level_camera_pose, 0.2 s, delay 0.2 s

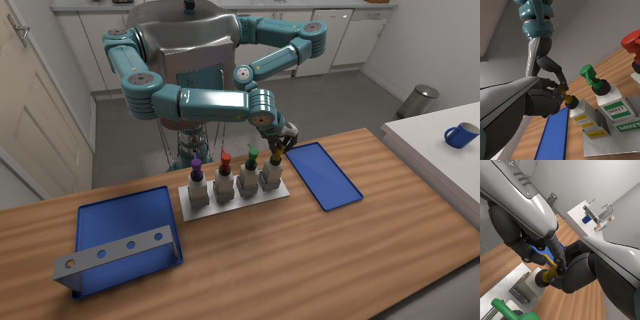R 175 511 508, 3 100 0, 91 -2 41, 17, tips 16 30 124, 25 62 125, 7 62 125. L 142 526 567, 23 92 -30, -59 38 71, 0, tips 32 -78 95, 30 -121 116, 5 -40 64. Base. Camera 710, 7 75 66, 100 -10 0
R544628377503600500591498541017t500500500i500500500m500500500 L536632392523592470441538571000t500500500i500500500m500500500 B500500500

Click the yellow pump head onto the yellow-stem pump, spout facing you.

R544629377502600500591498541002t504529488i497486495m499485494 L536634392522594474440534572000i498520508
